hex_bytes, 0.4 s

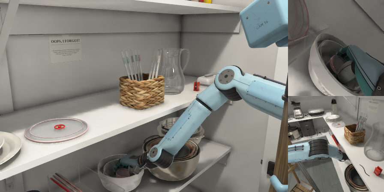R -90 626 990, -31 93 22, -74 -38 56, 51, tips 16 13 125, 21 79 125, 4 78 125, -12 74 122, -27 76 109. Camera 1614, 0 26 97, 100 0 0

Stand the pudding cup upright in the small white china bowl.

7FE8227AC7F17EB7F773B7FF72581A80D8638097FE85480D800800800800800800
